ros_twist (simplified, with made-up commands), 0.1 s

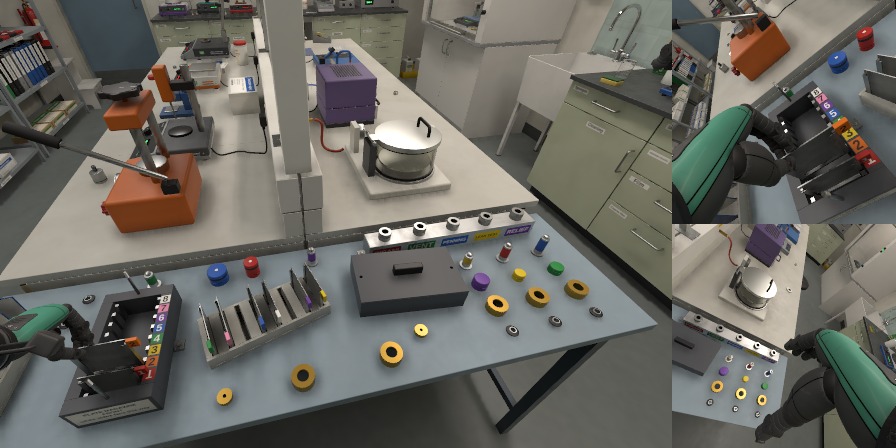R 428 -415 548, 0 0 -100, 100 0 0, 96, tips 15 -12 123, 21 106 124, 4 106 125, -13 107 122, -28 104 102. L 365 414 141, 7 -2 -100, -99 -15 -6, 0, tips 15 -41 124, 24 -53 125, 7 -52 125, -10 -43 56, -22 -41 51. Base. Head -2 41. Camera 85 -3 649, 75 -3 -66, -4 -100 0

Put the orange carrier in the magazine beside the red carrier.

right_twist: {linear: {x: 0.000, y: 0.000, z: 0.000}, angular: {x: 0.00, y: 0.00, z: 0.00}}
right_gripper: {position: 0.096}
right_thumb: {thumb_x: 0.000, thumb_y: 0.000, thumb_z: 0.000}
right_index: {index_x: 0.000, index_y: 0.000, index_z: 0.000}
right_middle: {middle_x: 0.000, middle_y: 0.000, middle_z: 0.000}
right_ring: {ring_x: 0.000, ring_y: 0.000, ring_z: 0.000}
right_little: {little_x: 0.000, little_y: 0.000, little_z: 0.000}
left_twist: {linear: {x: -0.007, y: 0.001, z: -0.085}, angular: {x: 0.00, y: 0.00, z: 0.00}}
left_gripper: {position: 0.000}
left_thumb: {thumb_x: 0.000, thumb_y: 0.000, thumb_z: 0.000}
left_index: {index_x: 0.000, index_y: 0.000, index_z: 0.000}
left_middle: {middle_x: 0.000, middle_y: 0.000, middle_z: 0.000}
left_ring: {ring_x: 0.000, ring_y: 0.000, ring_z: 0.000}
left_little: {little_x: 0.000, little_y: 0.000, little_z: 0.000}
cmd_vel: {linear: {x: 0.000, y: 0.000}, angular: {z: 0.00}}
head: {pan: 0.00, tilt: 0.00}
